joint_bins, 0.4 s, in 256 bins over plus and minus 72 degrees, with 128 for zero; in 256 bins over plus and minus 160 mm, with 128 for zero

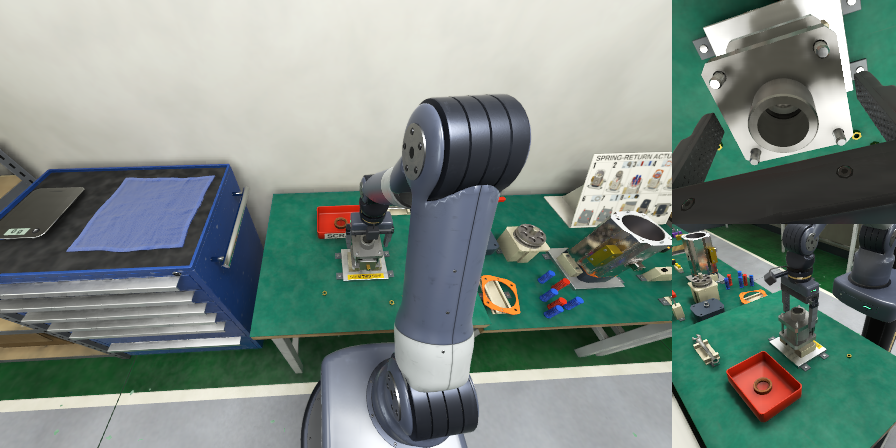R joints -4 33 101 0 46 4, 456 30 132, 0 0 -100, 0 -100 0, 104. Torso joints 532. Base. Head -3 50. Camera 19 150 753, 64 -3 -77, -5 -100 0

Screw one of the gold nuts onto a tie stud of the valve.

119 115 132 128 137 137 149 128 128 128 128 128 128
